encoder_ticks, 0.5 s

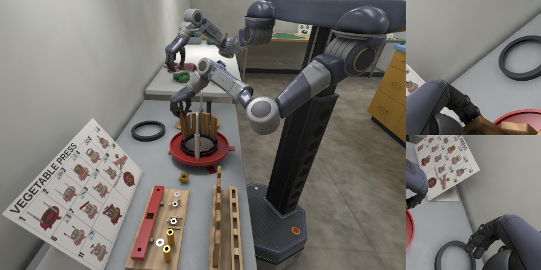R joints 94 69 -62 112 82 -86 -4, 397 -380 361, 0 0 -100, 97 26 0, 27, tips 15 26 125, 24 68 126, 6 68 125, -10 41 66, -21 39 60. L joints -13 59 -68 77 26 -77 50, 455 -193 217, 0 0 -100, -86 51 0, 7, tips 16 -35 124, 23 -57 126, 6 -57 125, -10 -43 56, -22 -42 51. Torso joints 638. Base. Camera 755 598 666, -38 -74 -55, -89 45 1
3113,2837,1343,3327,2978,1074,2006,27,15,26,125,24,68,126,6,68,125,-10,41,66,-21,39,60,1899,2719,1269,2923,2347,1176,2619,7,16,-35,124,23,-57,126,6,-57,125,-10,-43,56,-22,-42,51,638,0,0,2048

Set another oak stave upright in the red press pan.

3113,2837,1343,3327,2978,1074,2006,27,15,26,125,24,68,126,6,68,125,-10,41,66,-21,39,59,1904,2715,1268,2925,2345,1178,2618,0,19,-55,116,21,-44,121,6,-48,121,-11,-43,56,-22,-42,51,638,0,0,2048
